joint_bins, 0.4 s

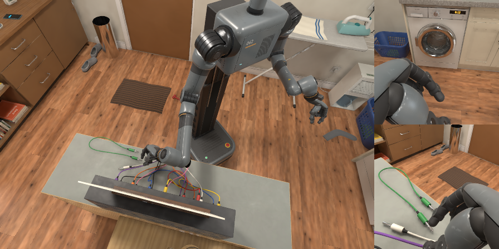R joints -7 11 35 89 -24 -109 168, 186 -629 117, -4 -55 -83, -94 29 -15, 11, tips 17 27 124, 25 66 125, 6 44 75, -13 40 67. L joints -13 25 -26 126 -19 -80 115, 482 239 208, 48 -30 -82, -35 -93 14, 12, tips 17 -27 123, 25 -66 125, 6 -44 75, -13 -40 67. Torso joints 837. Base. Camera 594 -684 1076, -43 31 -85, 52 85 5

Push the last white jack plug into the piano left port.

162 142 175 48 103 170 130 30 128 128 128 128 128 128 128 128 128 128 128 128 127 128 128 128 128 129 128 32 128 128 128 128 128 128 128 128 128 128 128 128 129 128 128 128
